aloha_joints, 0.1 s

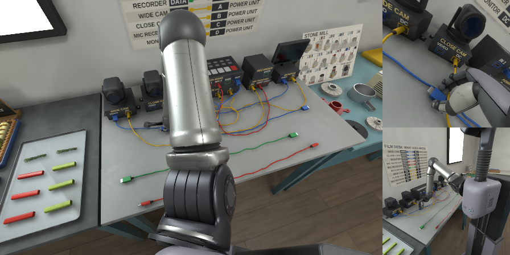R joints 153 51 -48 121 4 36 11, 284 -502 16, 24 4 -97, 21 -98 1, 20, tips 13 17 105, 20 50 105, 6 48 107, -8 34 56. Torso joints 825. Base. Head -77 53. Camera 66 -74 630, 14 -58 -80, -97 -22 0
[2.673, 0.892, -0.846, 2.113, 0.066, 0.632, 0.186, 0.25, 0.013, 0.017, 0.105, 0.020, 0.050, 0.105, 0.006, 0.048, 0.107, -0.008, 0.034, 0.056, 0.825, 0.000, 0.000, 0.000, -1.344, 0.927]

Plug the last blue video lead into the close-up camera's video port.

[2.670, 0.899, -0.842, 2.112, 0.067, 0.629, 0.185, 0.02, 0.014, 0.041, 0.098, 0.018, 0.041, 0.102, 0.005, 0.036, 0.100, -0.008, 0.034, 0.053, 0.825, 0.000, 0.000, 0.000, -1.341, 0.927]
